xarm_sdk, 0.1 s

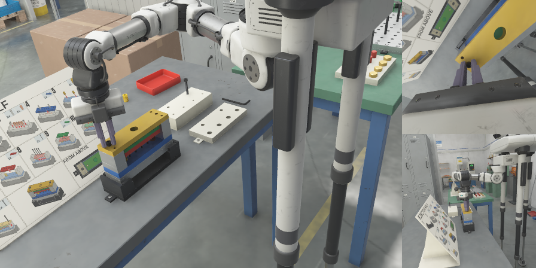R 555 239 162, 0 0 -100, -57 -82 0, 12. Base. Camera -157 702 698, 55 -62 -56, -79 -61 -10
arm.set_servo_cartesian([554.8, 239.4, 161.6, -180.0, 0.1, -34.6])
arm.set_gripper_position(92)
base.move(0.0, 0.0, 0.0)

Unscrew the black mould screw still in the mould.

arm.set_servo_cartesian([555.4, 238.5, 161.4, -180.0, 0.1, -2.6])
arm.set_gripper_position(0)
base.move(-0.2, 0.0, 0.0)
